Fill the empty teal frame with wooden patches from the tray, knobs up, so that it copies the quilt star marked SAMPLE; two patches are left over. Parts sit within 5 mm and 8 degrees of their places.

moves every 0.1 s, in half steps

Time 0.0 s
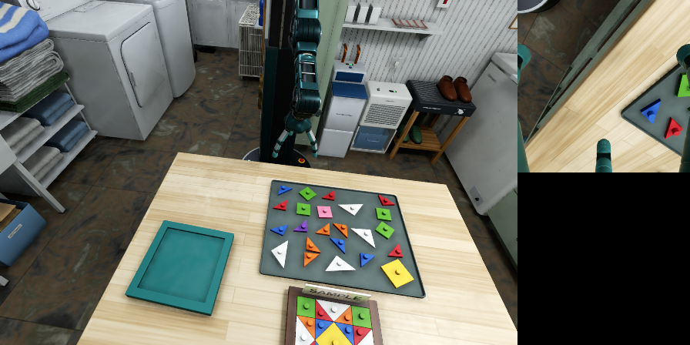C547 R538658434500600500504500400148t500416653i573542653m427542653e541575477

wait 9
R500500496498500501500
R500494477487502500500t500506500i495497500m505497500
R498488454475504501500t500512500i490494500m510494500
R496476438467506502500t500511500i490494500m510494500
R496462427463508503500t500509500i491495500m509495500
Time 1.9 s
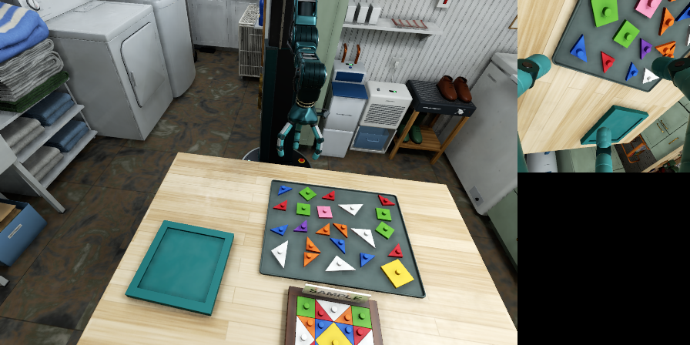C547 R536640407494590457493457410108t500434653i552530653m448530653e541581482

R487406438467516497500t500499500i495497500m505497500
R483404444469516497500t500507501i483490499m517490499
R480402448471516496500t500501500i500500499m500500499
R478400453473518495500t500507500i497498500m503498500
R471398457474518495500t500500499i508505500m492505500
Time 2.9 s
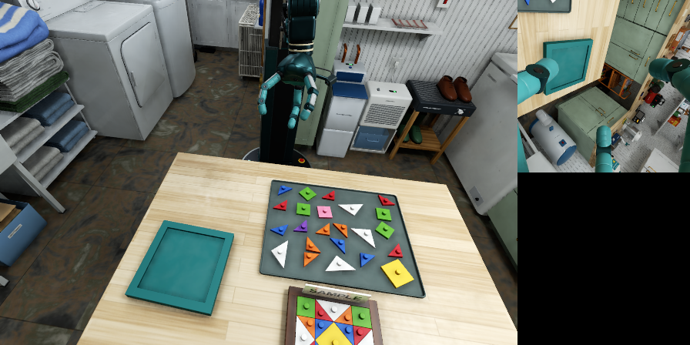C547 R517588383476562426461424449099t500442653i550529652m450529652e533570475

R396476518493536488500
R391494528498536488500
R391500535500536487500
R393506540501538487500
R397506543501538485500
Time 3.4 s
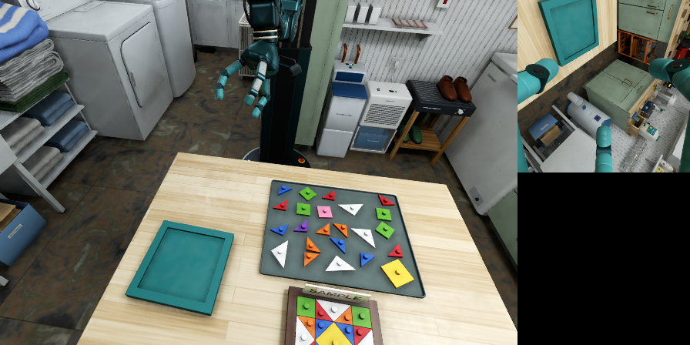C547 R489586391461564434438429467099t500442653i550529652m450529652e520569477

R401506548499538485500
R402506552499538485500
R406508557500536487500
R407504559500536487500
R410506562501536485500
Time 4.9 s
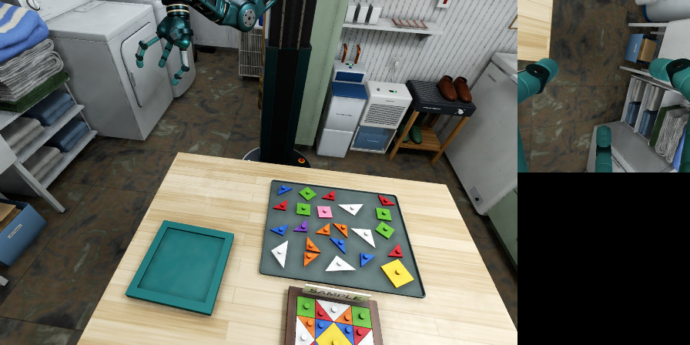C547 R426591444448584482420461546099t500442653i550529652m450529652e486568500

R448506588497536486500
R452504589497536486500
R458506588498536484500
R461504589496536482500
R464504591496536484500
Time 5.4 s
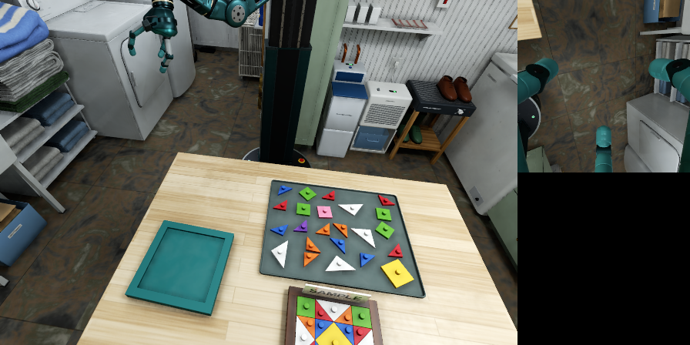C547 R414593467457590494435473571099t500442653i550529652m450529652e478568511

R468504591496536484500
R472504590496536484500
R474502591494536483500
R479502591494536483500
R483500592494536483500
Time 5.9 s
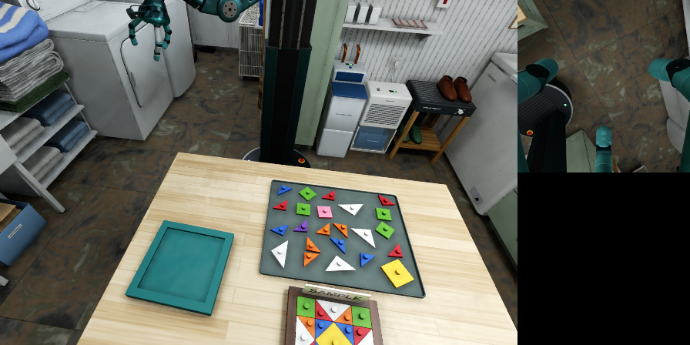C547 R408594489469595501455484588099t500442653i550529652m450529652e472568524

R487502590494536483500
R492500591494536483500
R496500591494534483500
R500500590494534483500
R502500591493534481500
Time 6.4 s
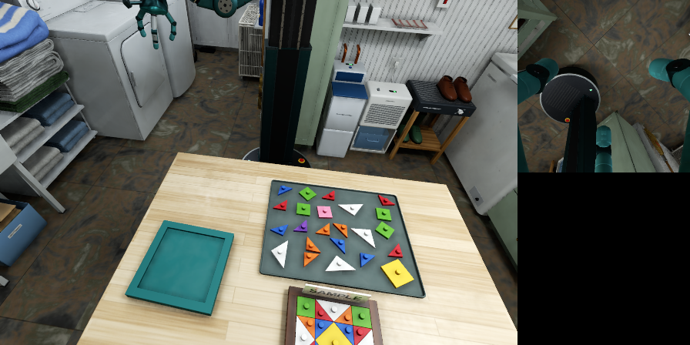C547 R406594515486599503486495599099t500442653i550529652m450529652e469568538

R506498590493534481500
R507496592494534483500
R503498593495536487500
R495500596498538490500
R489500596500538496500
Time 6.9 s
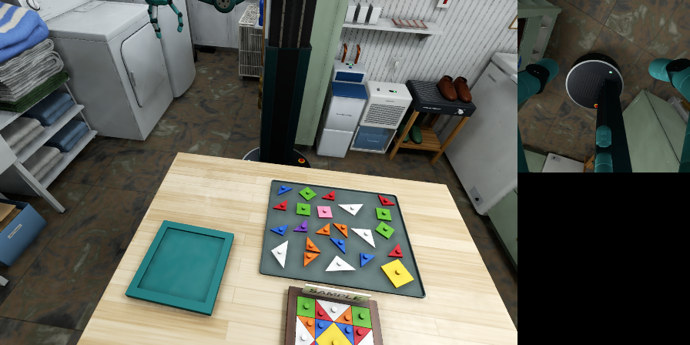C547 R407594538500600499517501598099t500442653i550529652m450529652e469567553

R487500595502540499500
R490500592500538500500
R493500588500536500500
R495500572500530500500
R498500550503522501500
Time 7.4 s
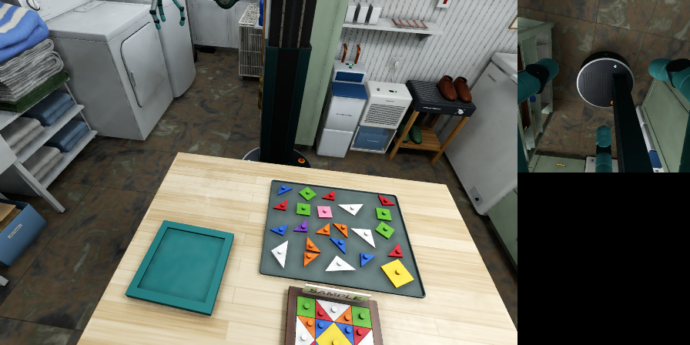C547 R405594561500600499548501588099t500442653i550529652m450529652e470567564

R499500526503512501500
R499500509
hold
hold
B501500502
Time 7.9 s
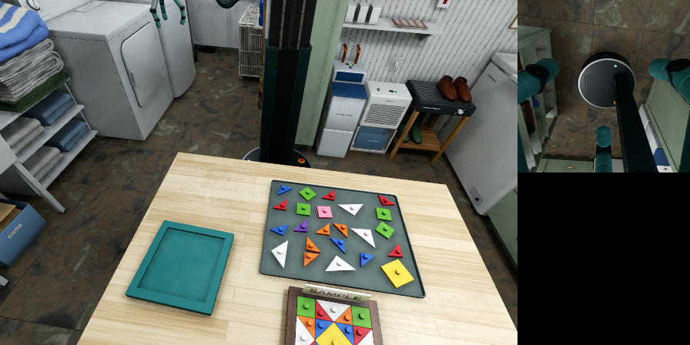C547 R405594564500600500553500585099t500442653i550529652m450529652e470567566

B503500510
B507500522
B510500534
R502500493 B514501545
B517501555
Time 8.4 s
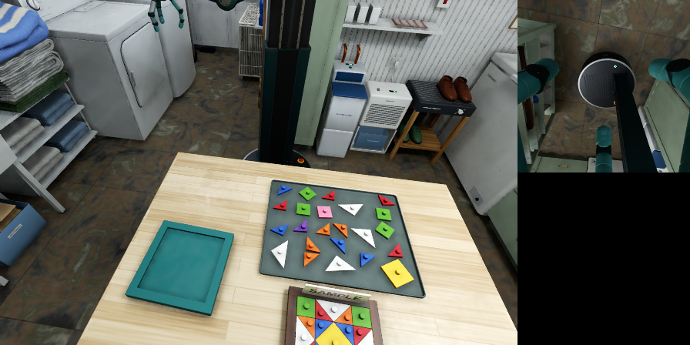C547 R406594549500600500545500589099t500442653i550529652m450529652e471567556

R502500495 B520501563
R503498497 B522501570
B524502577
R501498497 B525502581
R501500497500498500500 B526502583
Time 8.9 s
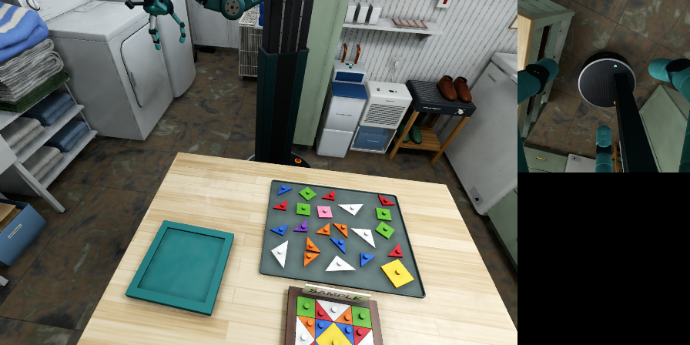C547 R417594503500600500521500598099t500442653i550529652m450529652e479567526

B526502583
B526502583
R503498501 B525502580
B524502576
B522502569
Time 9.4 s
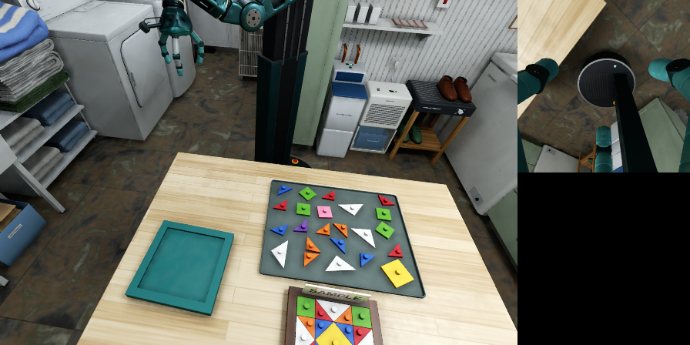C547 R444594456500600500491500600099t500442653i550529652m450529652e496567497

B520501561
R499500503 B517501553
R498500505 B514501544
B510501534
B506501521
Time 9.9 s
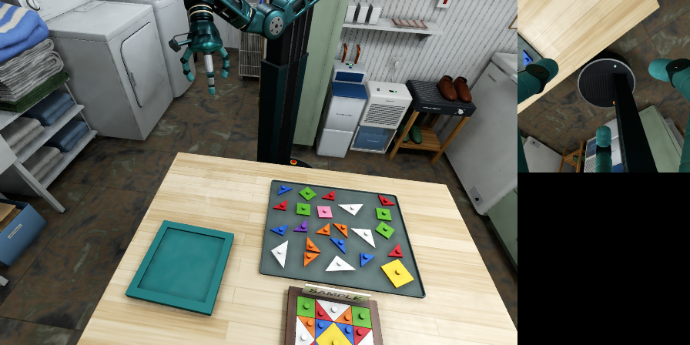C547 R467594432500600500473500596099t500442653i550529652m450529652e510567481

R497500503 B503500510
R495500504499502498500 B498500505
B490500509
B482500518
B474500528
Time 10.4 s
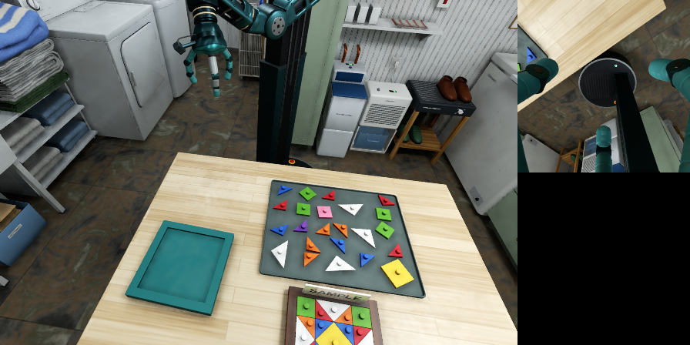C547 R468594431500600500471500596099t500442653i550529652m450529652e510567481

B466499537
R498500501 B459499544
R498500501 B453498550
B447497556
R498500501 B441497562
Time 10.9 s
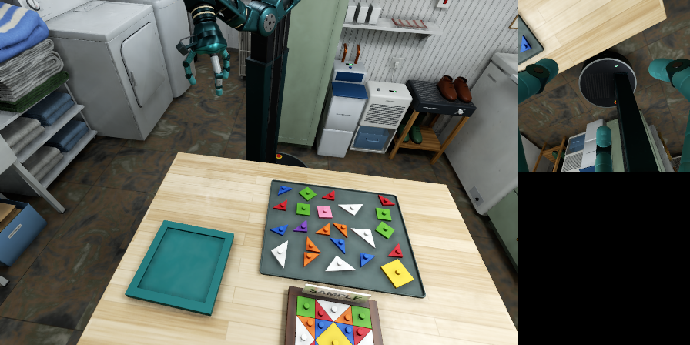C547 R468594430500600500456500590099t500442653i550529652m450529652e502567487

B436496565
R498500501 B432496570
B428495574
B426495576
B424494578
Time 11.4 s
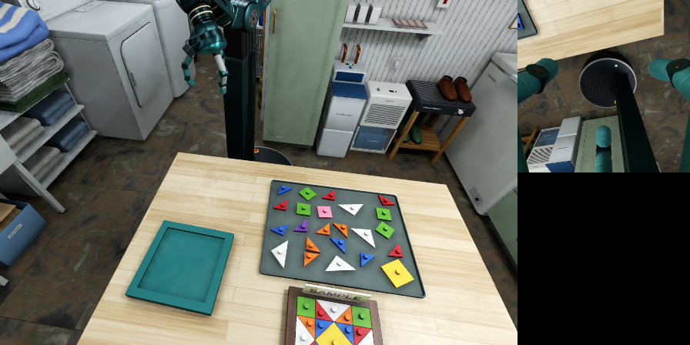C547 R468594431500600500437500578099t500442653i550529652m450529652e486567494

B424494578
B423494577
B425494575
B426494574
B429495571
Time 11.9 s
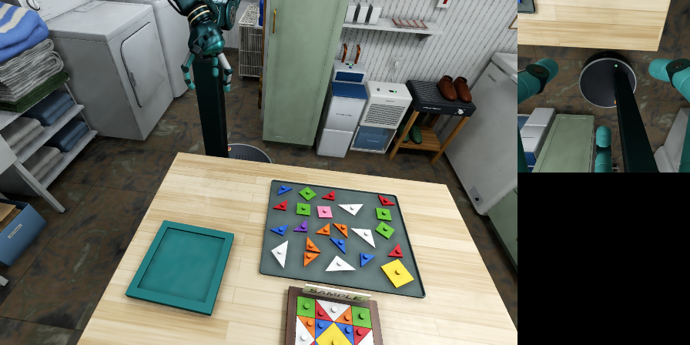C547 R467594431500600500417500555099t500442653i550529652m450529652e468567496

B432495566
B436495563
B441496558
B447497551
B454497545
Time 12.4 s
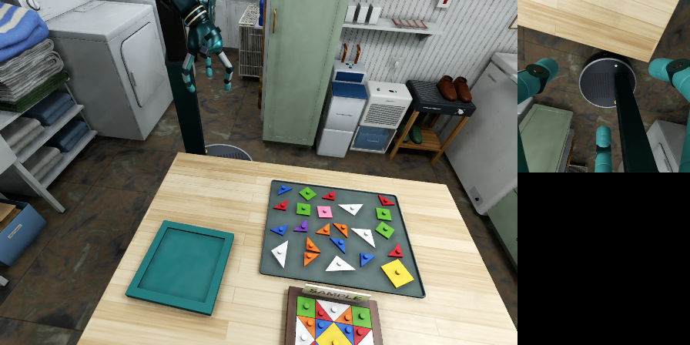C547 R466594430500600500407500536099t500442653i550529652m450529652e452567495

B460497540
B467498532
R503500501 B475498523
R500500500 B483499515
R500500500 B491499508
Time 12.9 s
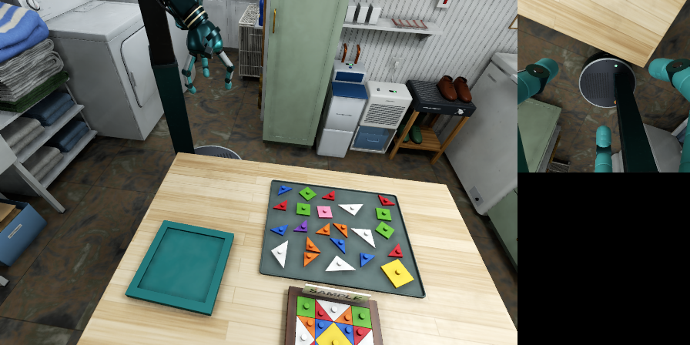C547 R465594430501600500403500525099t500442653i550529652m450529652e445567492

B495499504
B495499507
B490499513
B483499519
B476498522
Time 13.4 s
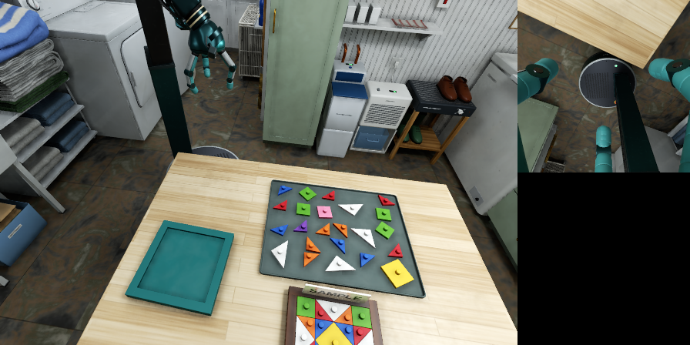C547 R467594430500600500402500521099t500442653i550529652m450529652e443567492

R495500498 B469498526
B464498529
B459498533
R500500500 B454498539
B448498544
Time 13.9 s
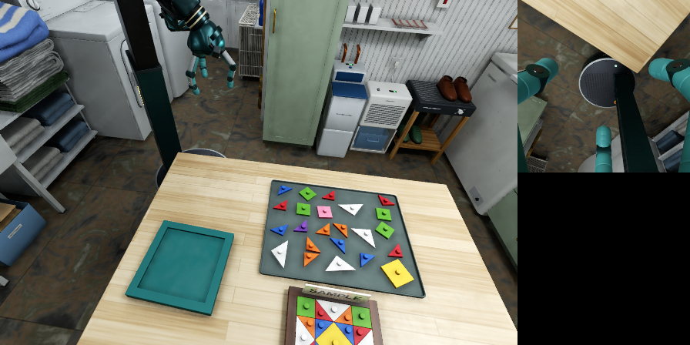C547 R467594430500600500400500508099t500442653i550529652m450529652e435567488

B444498549
B440497555
R497500499 B436497560
B433497563
B430496566
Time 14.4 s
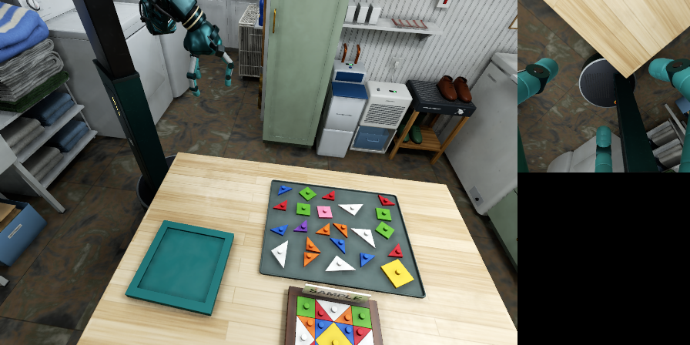C547 R465594429500600500401500487099t500442653i550529652m450529652e422567478

B428496570
B425496573
B424495574
B422495577
R502500499 B422495576
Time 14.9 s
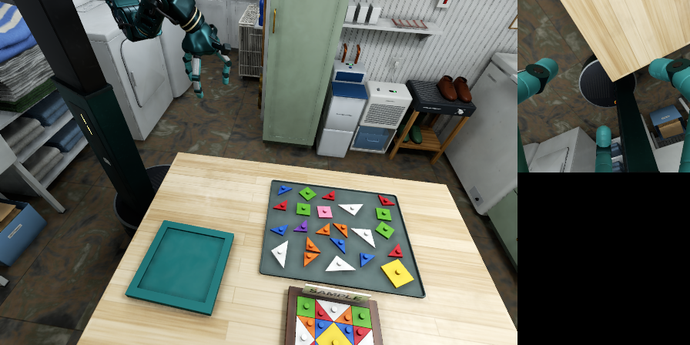C547 R464594427500600500408500461099t500442653i550529652m450529652e409567464

B422495576
B423495578
B424495576
B425495575
B427495572
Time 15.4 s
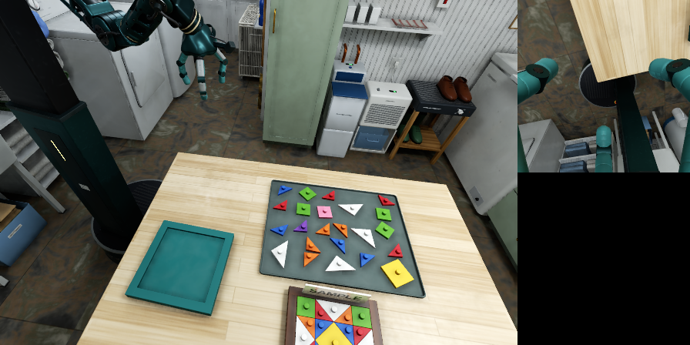C547 R463594426500600500422500438099t500442653i550529652m450529652e401567446

B430495570
B434495566
B436496563
B440496558
B444496554
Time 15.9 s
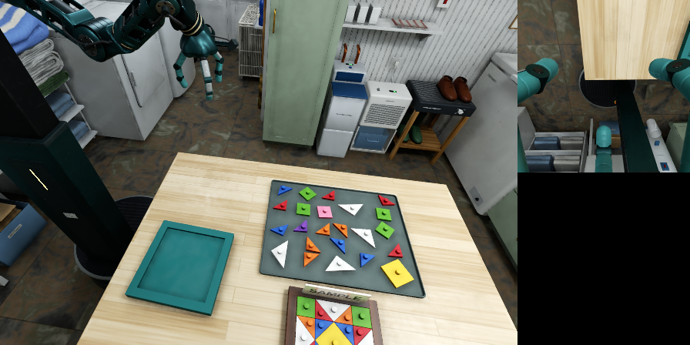C547 R463594425500600500439500421099t500442653i550529652m450529652e398567430

B449497549
R500500500 B454497542
B460498537
B465498532
B471499524
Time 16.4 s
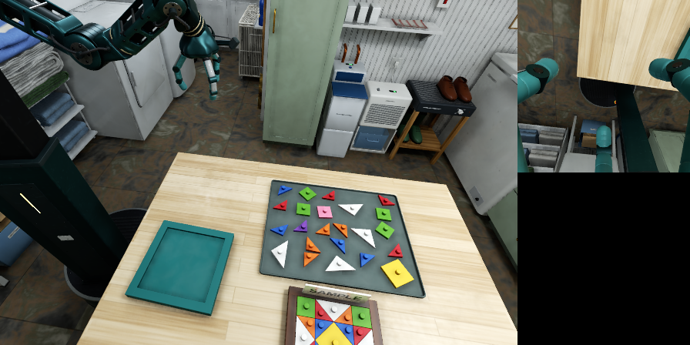C547 R463594424500600501453500412099t500442653i550529652m450529652e398567419

R501500502 B476499518
B482499512
R500500500 B489499509
B495499503
B492499494
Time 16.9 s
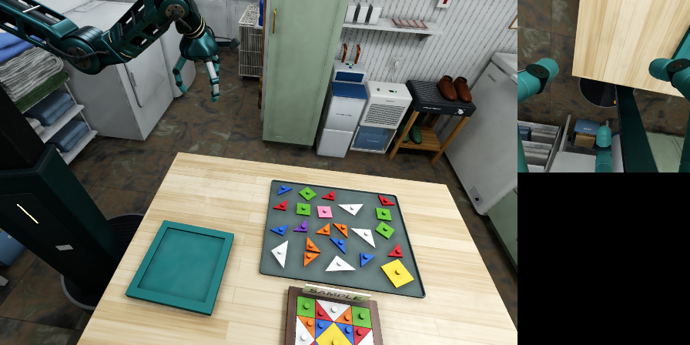C547 R464594421500600501457500410099t500442653i550529652m450529652e398567413

B480500481
B464501462
R502500482 B451502444
B443503434
B440504431
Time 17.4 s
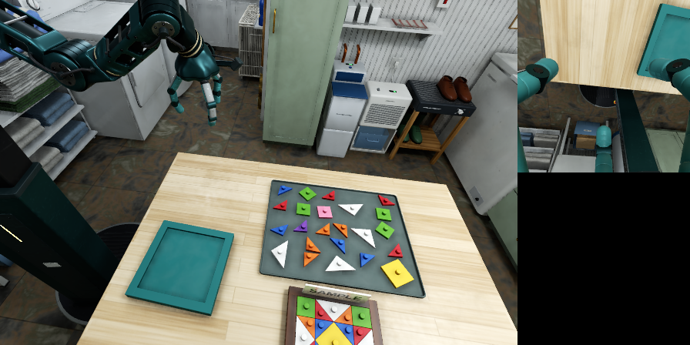C547 R467594387500600500447500415099t500442653i550529652m450529652e401567386

B441504432
B448504441
B461503454
B476502471
B490502485
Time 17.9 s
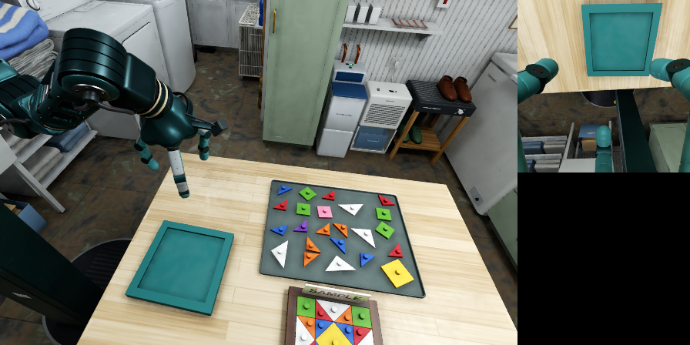C547 R463594338500600501432501426099t500442653i550529652m450529652e398567350

R503500514 B499502485
B503502472
R500500506 B504502453
R498500494 B505502440
R498500488 B505501433
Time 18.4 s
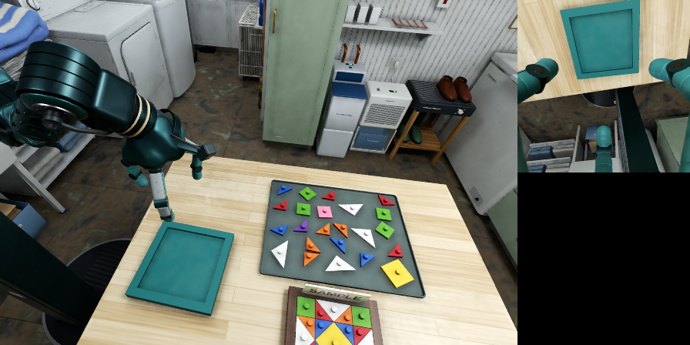C547 R460594324500600500424500435099t500442653i550529652m450529652e397567342

B504501434
B503501440
B503502454
B502502472
R500500504
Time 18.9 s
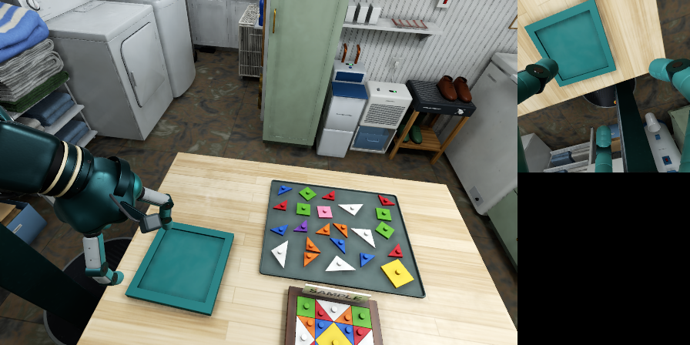C547 R451594301500600501413500450099t500442653i550529652m450529652e392567331

R501500504
R501500502
hold
hold
hold
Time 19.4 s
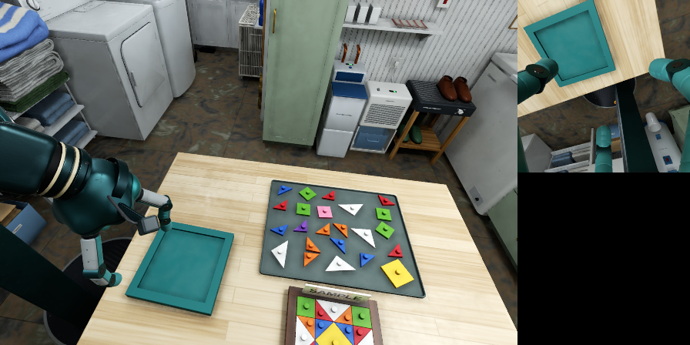C547 R451594301500600500413500451099t500442653i550529652m450529652e392567331

hold
hold
R500502500 B500500500
R500508500e500508500
R500518500e500518500
R500530500e500530500
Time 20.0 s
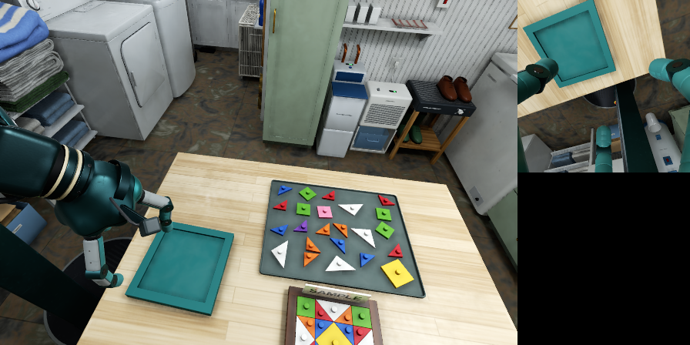C547 R451596301500600500413500450099t500442653i550529652m450529652e392569331

R500540500e500540500
R500550500e498548501
R500554500e499550503
R498552501e498548501
R498544501e500544500
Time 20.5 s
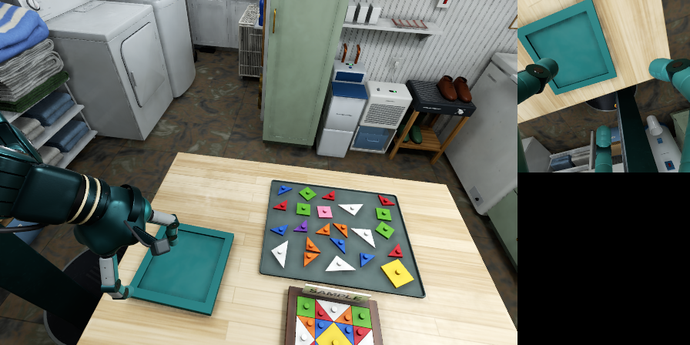C547 R451608301500600501413500451099t500442653i550529652m450529652e392580332

R500540500e500542500
R500540500e500542500
R500542500e500542500
R500544500e500544500
R500544500e500546500
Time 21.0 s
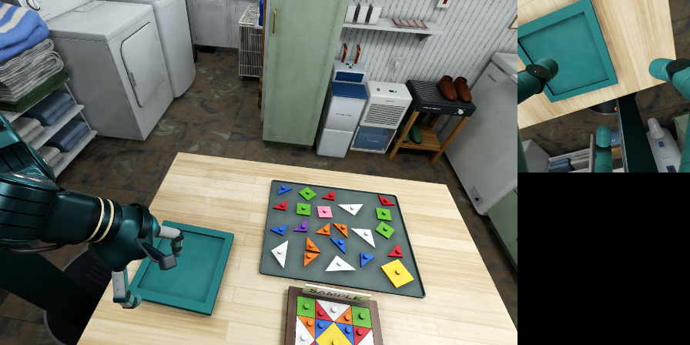C547 R451619301500600500413500451099t500442653i550529652m450529652e392591331

R499544503e500546500
R499540503e500544500
R500546500e500544500
R500546500e500544500
R500544500e500542500
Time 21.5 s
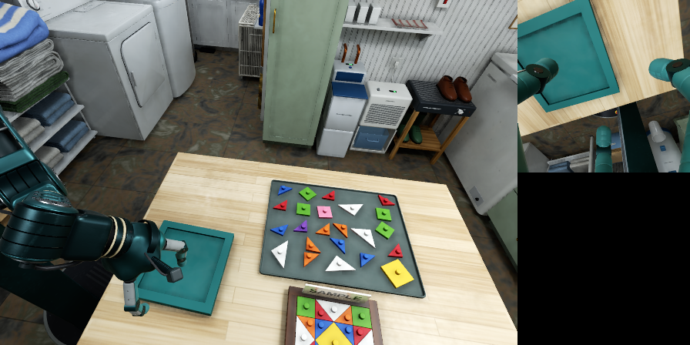C547 R451631301500600500413500450099t500442653i550529652m450529652e392603332

R500540500e500542500
R500542500e500544500
R500542500e500544500
R500542500e500544500
R500538500e502542499
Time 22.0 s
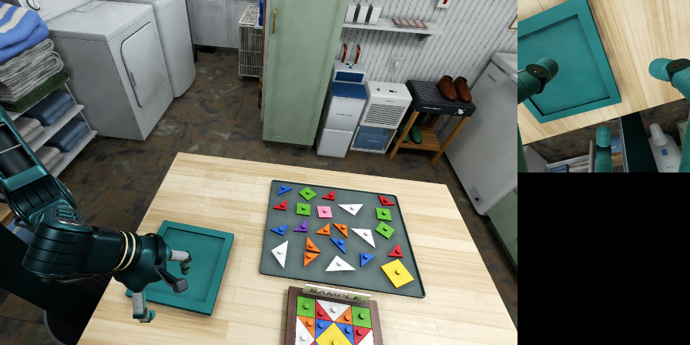C547 R451641301500600500413500451099t500442653i550529652m450529652e392614332

R498530501e501538497
R500518500e502524499
R500508500
hold
hold
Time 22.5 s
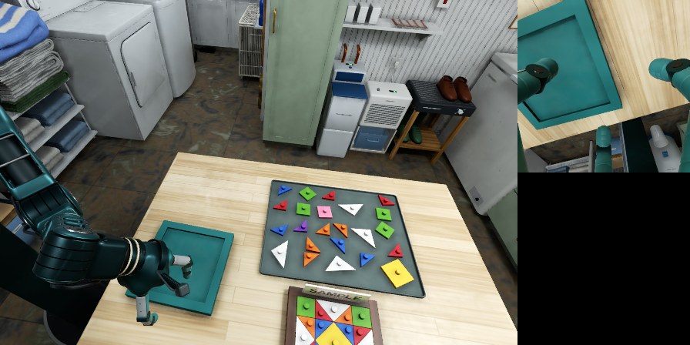C547 R451646301500600500413500450099t500442653i550529652m450529652e392619331

hold
R497504499
R491524486500506500500
R481548473500514500500
R471572462500520500500
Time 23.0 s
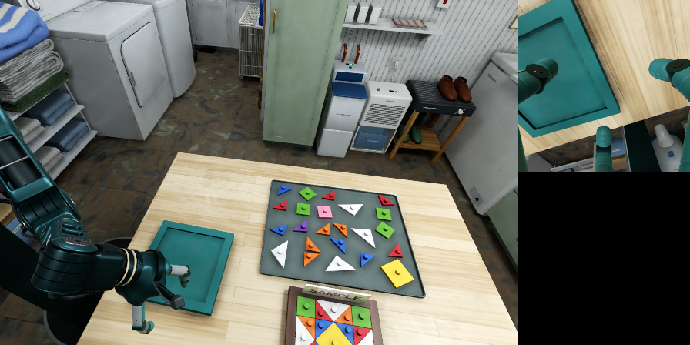C547 R448652298500600501410500456099t500442653i550529652m450529652e390622331

R464582456500524500500
R466572461500520500500
R476550475497514499500
R488526490
R495508498
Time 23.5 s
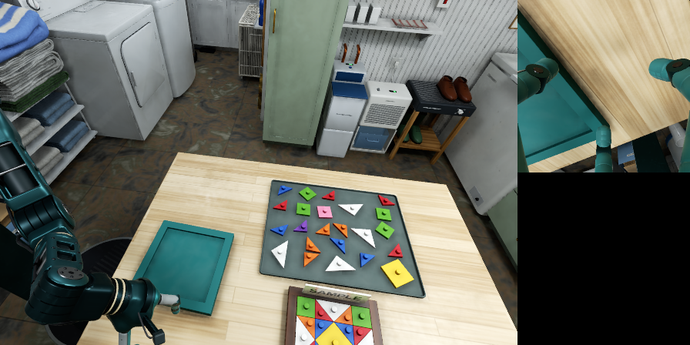C547 R442666291500600500405500468099t500442653i550529652m450529652e383629331

R500500500500500500500
hold
hold
R500512500
R500526500
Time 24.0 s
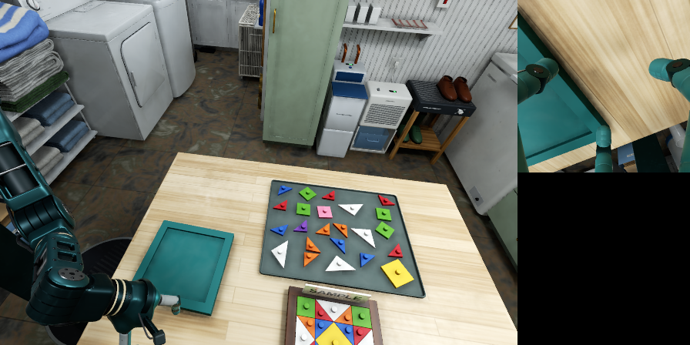C547 R442667291500600500405500468099t500442653i550529652m450529652e383629331

R498544501
R500548504
R503544520
R509534541
R516518558
